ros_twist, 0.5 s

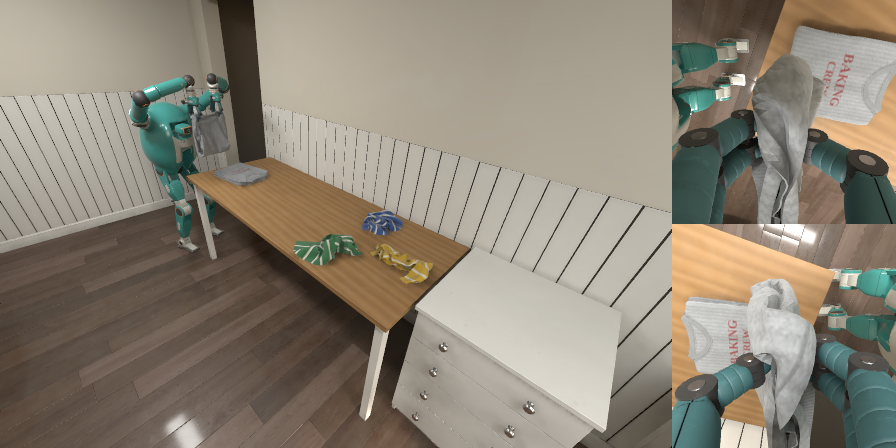R 415 -101 1228, 0 0 -100, -100 1 0, 6, tips 0 -12 144, 12 11 145, -12 11 145. L 418 95 1231, 0 -1 -100, 100 -1 0, 3, tips 0 8 143, 12 -12 146, -12 -11 146. Base. Camera 2079 -1564 1666, -32 79 -52, 91 40 5

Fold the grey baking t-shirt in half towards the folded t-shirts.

right_twist: {linear: {x: 0.000, y: 0.000, z: 0.000}, angular: {x: 0.00, y: 0.00, z: 0.00}}
right_gripper: {position: 0.000}
right_thumb: {thumb_x: 0.000, thumb_y: 0.000, thumb_z: 0.000}
right_index: {index_x: 0.000, index_y: 0.000, index_z: 0.000}
right_middle: {middle_x: 0.000, middle_y: 0.000, middle_z: 0.000}
left_twist: {linear: {x: 0.000, y: 0.000, z: 0.000}, angular: {x: 0.00, y: 0.00, z: 0.00}}
left_gripper: {position: 0.000}
left_thumb: {thumb_x: 0.000, thumb_y: 0.000, thumb_z: 0.000}
left_index: {index_x: 0.000, index_y: 0.000, index_z: 0.000}
left_middle: {middle_x: 0.000, middle_y: 0.000, middle_z: 0.000}
cmd_vel: {linear: {x: 0.124, y: 0.155}, angular: {z: -0.163}}
